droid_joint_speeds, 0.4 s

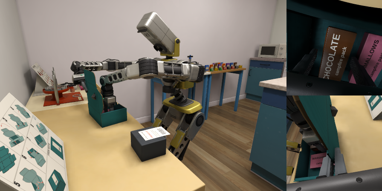R joints 88 49 -83 68 138 -81 -75, 525 -192 172, -6 79 -61, 100 6 -2, 5. L joints 101 -2 -112 74 -74 72 -108, 451 -63 34, 2 0 -100, 1 -100 0, 74. Torso joints 305. Base. Camera 783 815 432, -53 -80 -29, -83 56 -2

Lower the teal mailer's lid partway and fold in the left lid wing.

[0.00, 0.00, 0.00, 0.00, 0.00, 0.00, 0.00, 1.00, 0.06, 0.02, 0.04, 0.04, 0.03, 0.05, 0.01, 0.33, 0.000, 0.000, 0.000, 0.000]
